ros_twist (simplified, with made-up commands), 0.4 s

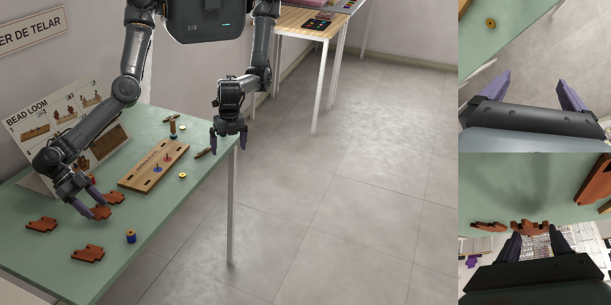R 551 -518 60, 49 56 -67, -75 66 0, 56. L 489 -60 157, 0 0 -100, 0 100 0, 94. Base. Camera 1606 -449 952, -78 27 -57, 32 95 1

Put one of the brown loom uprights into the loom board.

right_twist: {linear: {x: 0.000, y: 0.000, z: 0.000}, angular: {x: 0.00, y: 0.00, z: 0.00}}
right_gripper: {position: 0.046}
left_twist: {linear: {x: 0.000, y: 0.000, z: 0.000}, angular: {x: 0.00, y: 0.00, z: 0.00}}
left_gripper: {position: 0.094}
cmd_vel: {linear: {x: 0.015, y: 0.029}, angular: {z: 0.001}}
